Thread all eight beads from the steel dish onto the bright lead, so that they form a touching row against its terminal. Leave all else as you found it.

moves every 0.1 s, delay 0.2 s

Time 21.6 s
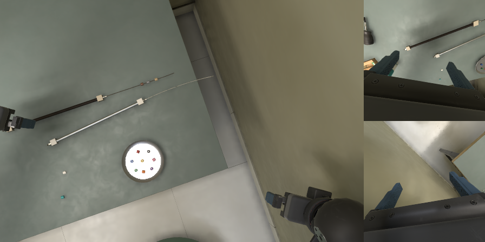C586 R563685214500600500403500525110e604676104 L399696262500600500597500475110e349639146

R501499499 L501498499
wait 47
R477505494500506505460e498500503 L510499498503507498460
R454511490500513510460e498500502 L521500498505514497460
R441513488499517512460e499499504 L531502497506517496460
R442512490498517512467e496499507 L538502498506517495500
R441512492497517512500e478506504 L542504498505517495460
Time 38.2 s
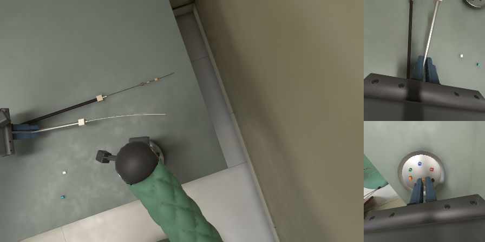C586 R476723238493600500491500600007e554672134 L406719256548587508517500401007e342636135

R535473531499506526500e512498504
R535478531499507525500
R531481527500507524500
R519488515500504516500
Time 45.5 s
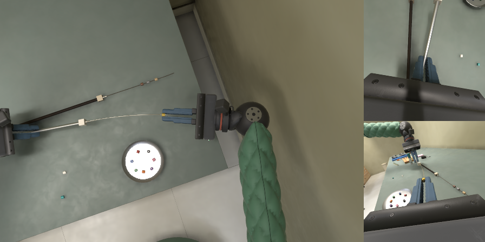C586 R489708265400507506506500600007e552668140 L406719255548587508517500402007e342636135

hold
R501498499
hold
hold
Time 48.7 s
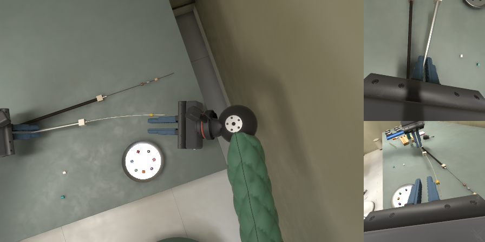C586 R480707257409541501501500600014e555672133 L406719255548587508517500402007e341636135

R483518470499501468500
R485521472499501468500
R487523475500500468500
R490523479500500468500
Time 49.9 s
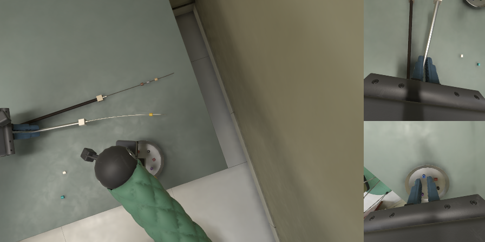C586 R468726235500600501505499600014e551669138 L406719256548587508517500402007e341636135

hold
R500499500
hold
R500499499
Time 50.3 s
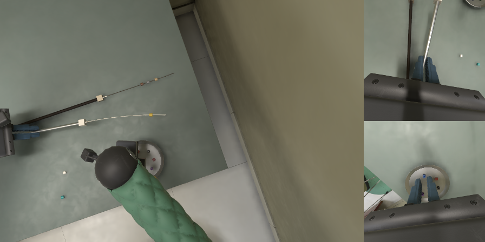C586 R468726235500600501505499600014e550669138 L406719255548587508517500402007e341636135

hold
hold
R501498499
hold
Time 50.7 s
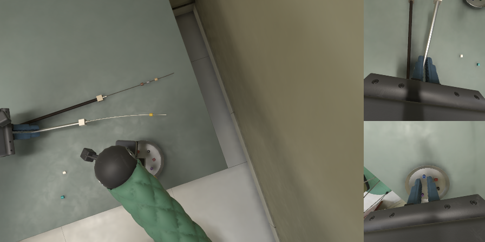C586 R468726235500600501505499600014e550669138 L406719256548587508517500402007e342636135

hold
hold
R501504499
R501508499500501500500
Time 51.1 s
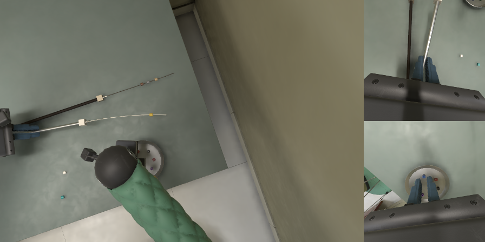C586 R468726235500600501505499600014e550669138 L406719255548587508517500402007e342636135

R501510499
R500507499
R501505499
R500502499500500500493
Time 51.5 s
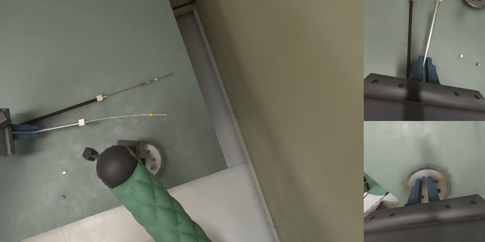C586 R468730235500600500506500600014e549669138 L406719255548587508517500402007e342636135

hold
hold
hold
R501496499500500501500
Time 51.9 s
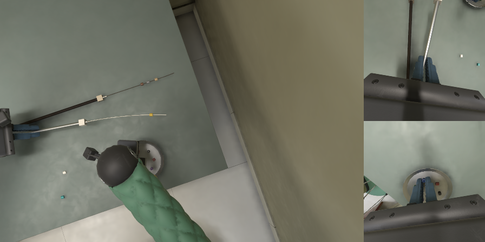C586 R468731235500600500506500600007e549669138 L406719255548587508517500402007e342636135

R503486500500500507500
R505475503501500514500
R513469510501500522500e520505493
R519469517502500528500e523505492
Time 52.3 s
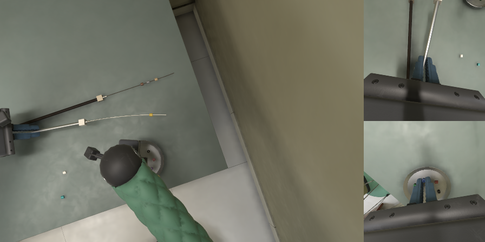C586 R469726236491600501506500600007e552671135 L406719256548587508517500401007e342636135

R527473524502500531500e522504493
R529478526502500532500e516503494
R531483528502500533500e512501498
R531487528502500533500
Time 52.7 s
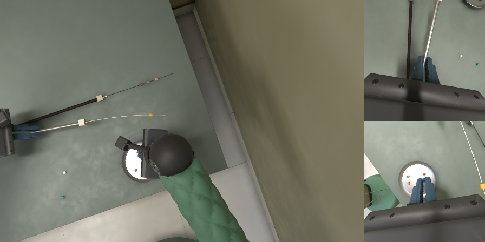C586 R478715245452588503505500600007e562673130 L406719255548587508517500402007e342636135

R532488529502500533500
R532488528502500533500
R528488525502500532500
R524490522502501532500
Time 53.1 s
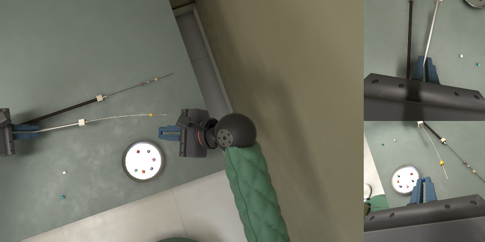C586 R491711257418557504505500600007e565673131 L406719256548587508517500402007e342636135

R514493516502501531500
R506495510501500530500
R497496505501500519500
R493498501
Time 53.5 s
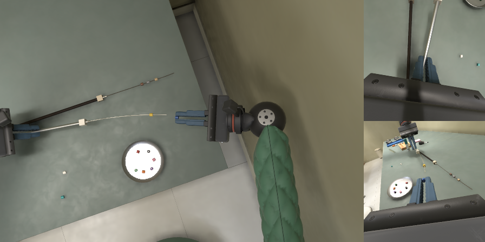C586 R498709264402521505506500600007e561670136 L406719256548587508517500402007e342636135

R494498499
R497498498500500500500
R499498499
hold
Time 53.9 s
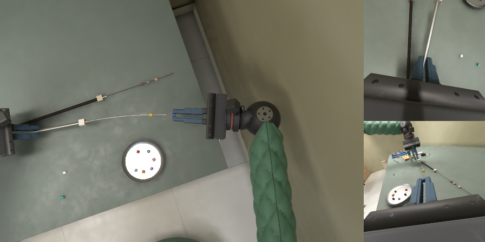C586 R495708265401510506506500600007e557668140 L406719255548587508517500402007e342636135

hold
hold
hold
hold
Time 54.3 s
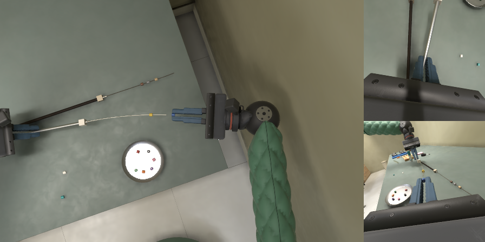C586 R495708265401510505505500600007e556668140 L406719256548587508517500402007e342636135

R501498498
hold
hold
hold
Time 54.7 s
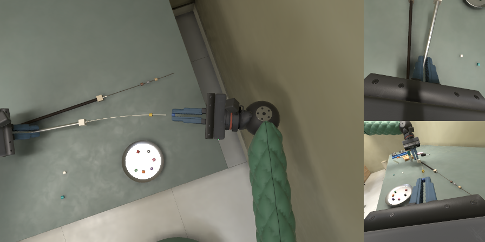C586 R495708265401510505506500600007e556668140 L406719255548587508517500402007e342636135

hold
hold
hold
hold
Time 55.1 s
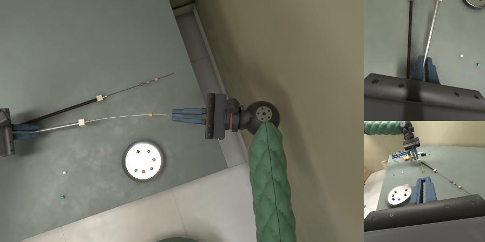C586 R495708265401510505506500600007e557668140 L406719255548587508517500402007e342636135

hold
hold
hold
hold
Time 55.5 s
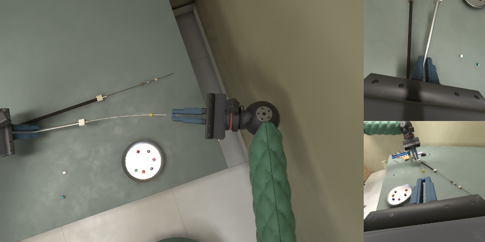C586 R495708265401510505506500600007e557668140 L406719255548587508517500402007e342636135

hold
R498497498
R496496498
R495496498
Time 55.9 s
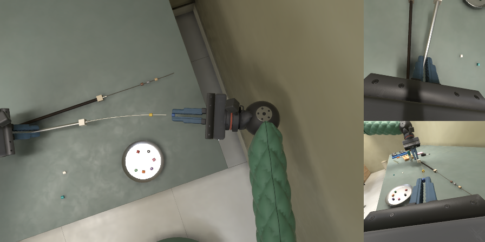C586 R495708265401510505506500600007e557668140 L406719255548587508517500402007e342636135

R495498498
R496499499
R496499499
R497498499
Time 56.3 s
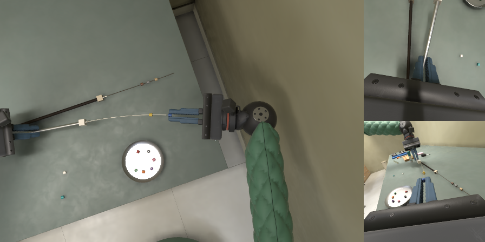C586 R493708265401510506506500600007e555668140 L406719255548587508517500402007e342636135

R497498498
R498498499
R497499499
R496499499
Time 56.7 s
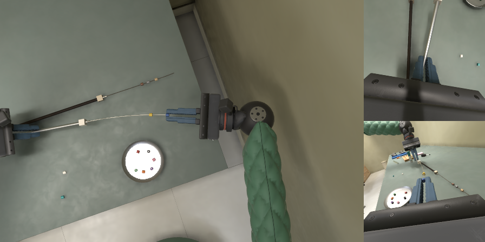C586 R491708265401510506506500600007e554668140 L406719255548587508517500402007e342636135

R495498499
R495498499
R495498499
hold
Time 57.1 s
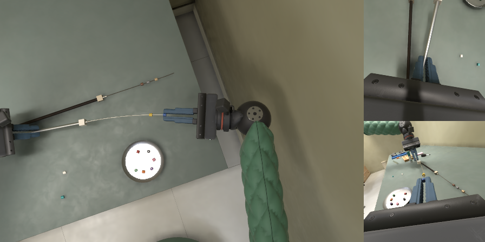C586 R489708265401510505505500600007e553668140 L406719255548587508517500402007e342636135

hold
hold
hold
hold
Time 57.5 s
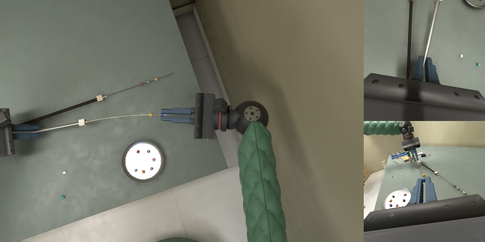C586 R488708265401510505505500600007e553667140 L406719255548587508517500402007e342636135

hold
hold
hold
hold
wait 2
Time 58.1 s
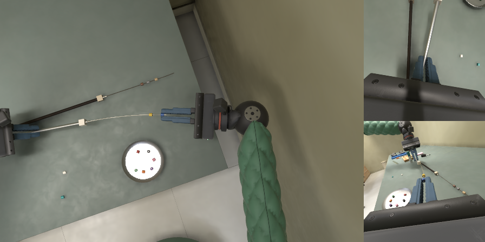C586 R488708265401510505506500600007e553667140 L406719255548587508517500402007e342636135

hold
hold
R492499498500499500500
R484499498500497500500
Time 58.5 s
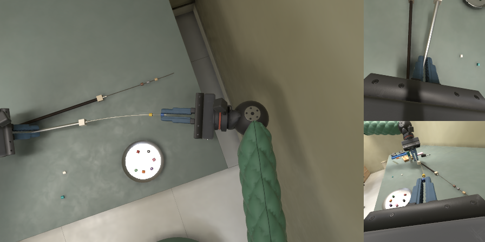C586 R488708265401510505506500600007e553667140 L406719255548587508517500402007e342636135

R483499499501497500500
R489500499501497500506 L500498499
R495500498500498500500
R498498498
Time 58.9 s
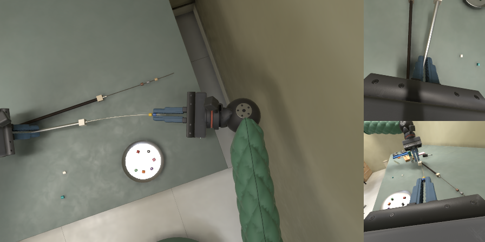C586 R482709265400510502502499600007e550665144 L406719256548587508517500401007e342636135

hold
R501496498500500499500
R505489494500500495500
R507484488500500489500
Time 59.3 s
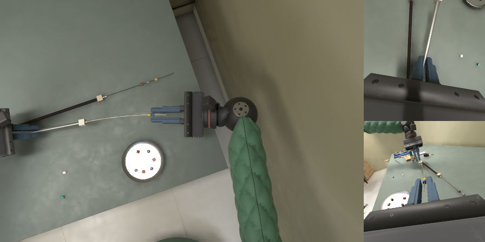C586 R482709265400510501501500600013e550665144 L406719255548587508517500402007e341635135

R501491476500501480500
R493502466499501473500
R487510461499501469500
R486512462499501468500
